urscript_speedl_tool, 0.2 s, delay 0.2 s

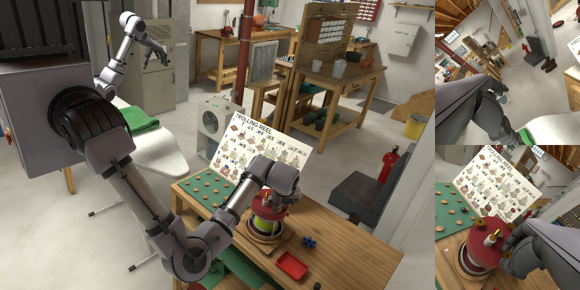R 246 647 709, 0 100 -1, 47 1 88, 14, tips 16 34 123, 22 61 124, 5 64 124, -11 40 61, -27 38 56. L -273 390 1379, 0 100 0, -73 0 -68, 96, tips 15 12 123, 26 -105 124, 5 -106 125, -16 -106 122, -40 -102 103. Base. Camera 805, 4 51 86, 100 -7 0

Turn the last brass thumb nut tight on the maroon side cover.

speedl(in_tool([0.000, 0.000, 0.000, 0.01, 0.01, 1.96]), a=5) # right
rq_move(255) # right
set_thumb([-0.001, -0.039, 0.013]) # right
set_index([0.000, 0.014, 0.004]) # right
set_middle([0.000, 0.022, 0.009]) # right
set_ring([0.000, 0.000, 0.000]) # right
set_little([0.000, 0.000, 0.000]) # right
speedl(in_tool([0.000, 0.000, 0.000, 0.00, 0.00, 0.00]), a=5) # left
rq_move(0) # left
set_thumb([0.000, 0.000, 0.000]) # left
set_index([0.000, 0.000, 0.000]) # left
set_middle([0.000, 0.000, 0.000]) # left
set_ring([0.000, 0.000, 0.000]) # left
set_little([0.000, 0.000, 0.000]) # left
set_base([0.000, 0.000, 0.00])
